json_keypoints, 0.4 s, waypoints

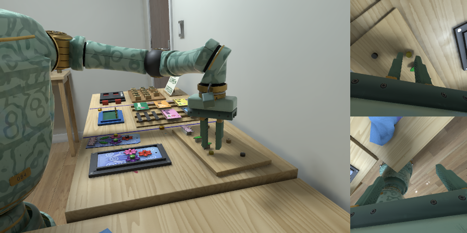R 385 -256 1025, 0 0 -100, 0 -100 0, 110. L 604 181 842, 0 -1 -100, -99 15 0, 25. Base. Camera 702 -398 1103, -30 90 -31, 95 30 -3
{"right": {"points": [384.7, -255.5, 1145.1, 384.6, -190.6, 1025.1, 384.7, -320.6, 1025.2]}, "left": {"points": [603.8, 182.2, 962.2, 582.1, 184.6, 842.1, 626.3, 177.7, 842.3]}, "base": [0.0, 0.0, 0.000]}

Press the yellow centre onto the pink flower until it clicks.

{"right": {"points": [384.9, -255.4, 1144.9, 384.9, -190.5, 1024.8, 385.0, -320.5, 1024.9]}, "left": {"points": [603.8, 181.7, 946.2, 582.2, 184.2, 826.1, 626.3, 177.1, 826.4]}, "base": [0.2, 0.1, 0.000]}
